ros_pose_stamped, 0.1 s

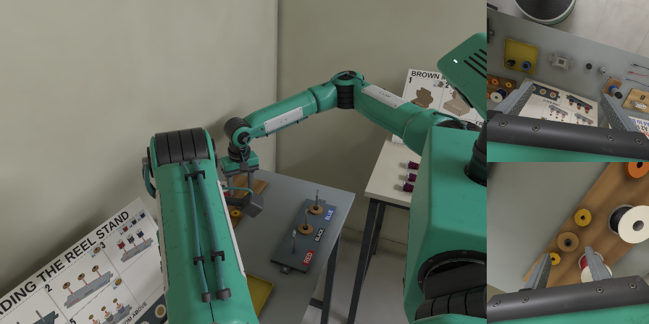R 634 -276 879, 0 0 -100, 75 67 0, 55. L 464 286 1168, 0 0 -100, 0 100 0, 110. Base. Camera 228 643 1644, 33 -77 -55, -93 -37 -3
right_pose: {position: {x: 0.6340, y: -0.2761, z: 0.8787}, orientation: {x: 0.409, y: 0.913, z: 0.001, w: 0.002}}
right_gripper: {position: 0.0551}
left_pose: {position: {x: 0.4645, y: 0.2856, z: 1.1683}, orientation: {x: 0.000, y: -1.000, z: 0.000, w: 0.001}}
left_gripper: {position: 0.1100}
base: {forward: 0.0000, left: 0.0000, turn_left: 0.000}

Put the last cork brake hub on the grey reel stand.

right_pose: {position: {x: 0.6340, y: -0.2756, z: 0.8789}, orientation: {x: 0.432, y: 0.902, z: 0.001, w: 0.001}}
left_pose: {position: {x: 0.4643, y: 0.2854, z: 1.1685}, orientation: {x: 0.000, y: -1.000, z: 0.000, w: 0.000}}
